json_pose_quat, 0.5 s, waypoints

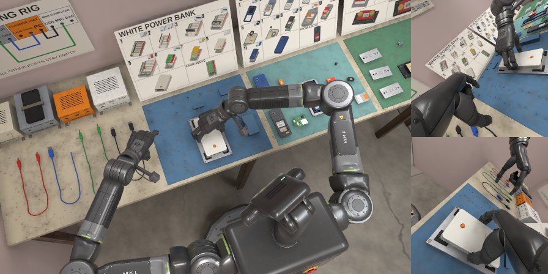R 474 53 33, 0 0 -100, 0 100 0, 76, tips 15 1 124, 24 93 126, 6 93 125, -10 43 56, -22 42 50. L 484 266 102, 20 -17 -97, -74 62 -26, 50, tips 15 -3 125, 16 -91 125, 7 -44 74, -10 -40 66, -22 -39 59. Base. Camera 55 209 1279, 32 -10 -94, -34 -94 -1
{"right": {"position": [0.474, 0.053, 0.033], "rotation": [0.002, -0.002, -1.000, 0.001], "gripper": 0.076, "thumb": [0.015, 0.001, 0.124], "index": [0.024, 0.093, 0.126], "middle": [0.006, 0.093, 0.125], "ring": [-0.010, 0.043, 0.056], "little": [-0.022, 0.042, 0.050]}, "left": {"position": [0.484, 0.266, 0.102], "rotation": [0.054, -0.420, 0.898, -0.118], "gripper": 0.050, "thumb": [0.015, -0.003, 0.125], "index": [0.016, -0.091, 0.125], "middle": [0.007, -0.044, 0.074], "ring": [-0.010, -0.040, 0.066], "little": [-0.022, -0.039, 0.059]}, "base": [0.000, 0.000, 0.000]}

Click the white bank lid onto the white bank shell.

{"right": {"position": [0.474, 0.051, 0.045], "rotation": [0.002, -0.002, -1.000, 0.002], "gripper": 0.090, "thumb": [0.014, -0.008, 0.124], "index": [0.024, 0.100, 0.126], "middle": [0.006, 0.103, 0.125], "ring": [-0.010, 0.041, 0.060], "little": [-0.022, 0.041, 0.054]}, "left": {"position": [0.484, 0.266, 0.101], "middle": [0.007, -0.044, 0.073], "ring": [-0.010, -0.040, 0.065], "little": [-0.021, -0.039, 0.059]}}
